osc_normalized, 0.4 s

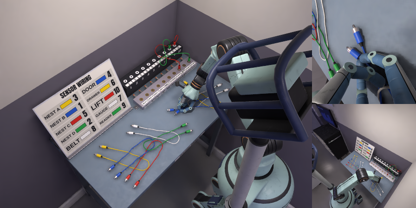R 425 -53 11, 6 64 -76, -8 -76 -65, 13, tips 0 29 103, 3 -3 139, -11 -1 143. Base. Camera -89 673 1240, 41 -43 -80, -72 -70 0

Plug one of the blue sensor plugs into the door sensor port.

[0.014, 0.003, 0.119, 0.000, 0.000, 0.000, 0.76, 0.000, -0.006, -0.006, 0.000, 0.000, 0.000, 0.000, 0.000, 0.000, 0.000, 0.000, 0.000]
